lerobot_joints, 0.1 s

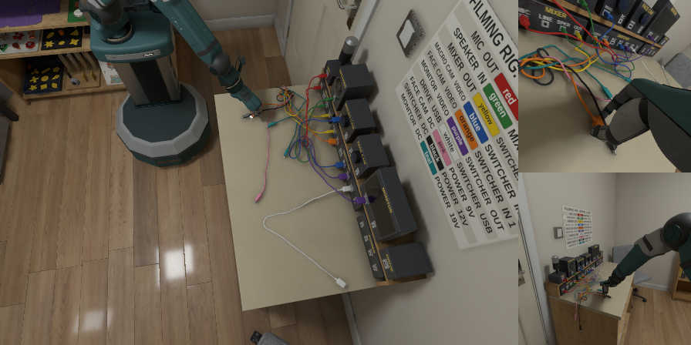R joints -49 36 102 4 16, 451 480 23, -10 14 -98, 81 58 0, 7, tips 16 32 125, 15 63 126, 7 45 64. Torso joints 506. Base. Camera 1091 352 996, -37 10 -92, 17 98 4
{"j1.pos": -48.6, "j2.pos": 36.1, "j3.pos": 101.5, "j4.pos": 4.2, "j5.pos": 16.4, "grip.pos": 8, "thumb_x.pos": 15.8, "thumb_y.pos": 31.8, "thumb_z.pos": 124.6, "index_x.pos": 15.1, "index_y.pos": 63.3, "index_z.pos": 125.8, "middle_x.pos": 6.5, "middle_y.pos": 45.2, "middle_z.pos": 63.8, "t1.pos": 506.2, "forward.pos": 0.0, "left.pos": 0.0, "turn_left.pos": 0.0}

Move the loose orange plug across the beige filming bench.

{"j1.pos": -48.7, "j2.pos": 36.1, "j3.pos": 101.5, "j4.pos": 4.2, "j5.pos": 16.5, "grip.pos": 18, "thumb_x.pos": 14.8, "thumb_y.pos": 23.3, "thumb_z.pos": 124.6, "index_x.pos": 15.2, "index_y.pos": 69.9, "index_z.pos": 125.7, "middle_x.pos": 6.5, "middle_y.pos": 43.6, "middle_z.pos": 70.9, "t1.pos": 506.2, "forward.pos": 0.0, "left.pos": 0.0, "turn_left.pos": 0.0}
